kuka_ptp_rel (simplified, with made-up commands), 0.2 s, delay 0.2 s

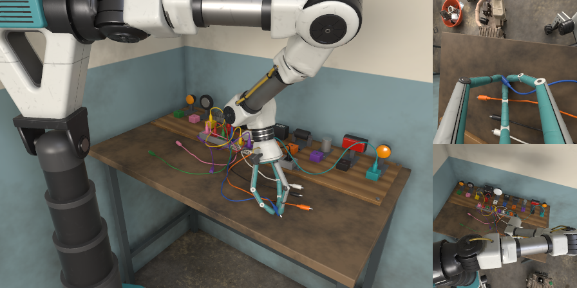R joints 65 102 -124 132 48 -67 6, 112 -541 14, -28 -23 -93, 71 60 -36, 12, tips 0 -14 198, 9 6 199, -10 7 199. Torso joints 457. Base. Camera -655 -488 608, 88 13 -46, 14 -99 -1

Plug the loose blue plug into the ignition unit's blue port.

PTP_REL {A1 0.36, A2 2.50, A3 2.99, A4 2.77, A5 1.92, A6 -3.06, A7 -1.70}
GRIP(0.0)
SET_thumb({thumb_x 0.0, thumb_y 1.8, thumb_z -0.8})
SET_index({index_x -2.3, index_y -1.4, index_z -1.1})
SET_middle({middle_x 2.9, middle_y -2.2, middle_z -1.6})
